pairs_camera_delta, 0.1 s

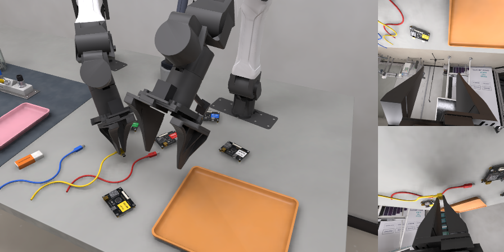R -162 54 737, 32 94 13, 83 -34 45, 10. L -44 51 569, -42 91 -1, 78 36 -50, 75. Camera 531, 0 -80 -61

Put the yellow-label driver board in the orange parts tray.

R: position x=-6 y=-33 z=-26 rotation rx=-0.5 ry=-0.7 rz=-1.2 grip=-10 | L: position x=-8 y=+9 z=+7 rotation rx=+0.6 ry=+1.1 rz=+0.5
